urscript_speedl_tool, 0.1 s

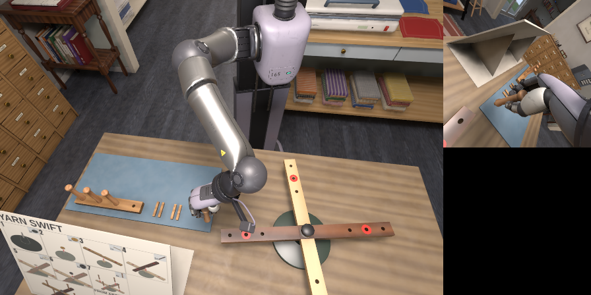R -66 576 198, -1 100 0, -100 -1 2, 9, tips 13 27 105, 20 49 105, 5 47 106, -9 34 53. Base. Camera 756, -4 83 56, 100 5 0

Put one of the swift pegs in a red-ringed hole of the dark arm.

speedl(in_tool([0.063, -0.204, -0.007, -0.02, -0.02, -0.14]), a=5)
rq_move(239)
set_thumb([0.000, 0.000, 0.000])
set_index([0.000, 0.000, 0.000])
set_middle([0.000, 0.000, 0.000])
set_ring([0.000, 0.000, 0.000])
set_base([0.000, 0.000, 0.00])
